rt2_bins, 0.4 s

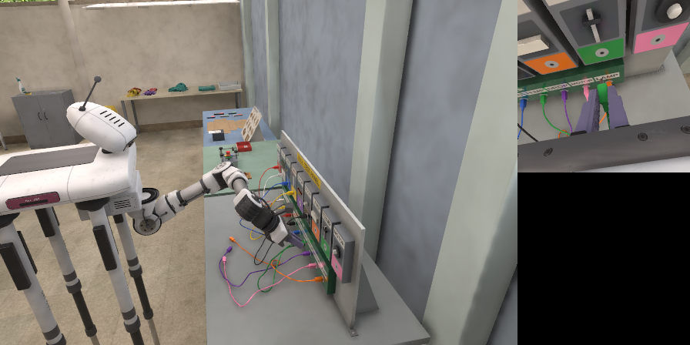R 726 -392 235, 70 -8 -71, -12 -99 -1, 13. Base. Camera 376 -1157 879, 26 87 -42, 95 -30 -4

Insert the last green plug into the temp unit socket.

0 149 122 116 127 127 126 255 128 128 128
